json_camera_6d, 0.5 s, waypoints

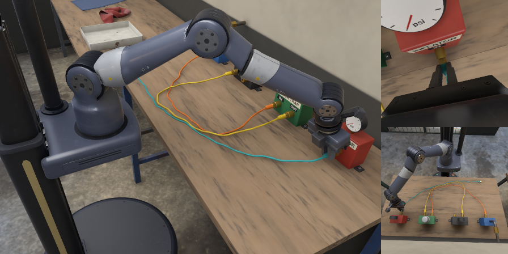R 412 79 936, 30 66 69, 44 54 -71, 13. Base. Camera 673, 2 -79 -61
{"arm": {"position": [0.412, 0.079, 0.936], "rotation": [0.843, -0.522, 0.127, 0.443, 0.543, -0.713], "gripper": 0.013}, "base": [0.000, 0.000, 0.000]}

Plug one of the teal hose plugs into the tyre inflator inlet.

{"arm": {"position": [0.411, 0.079, 0.936], "rotation": [0.843, -0.523, 0.127, 0.444, 0.543, -0.712], "gripper": 0.026}, "base": [0.000, 0.000, 0.000]}
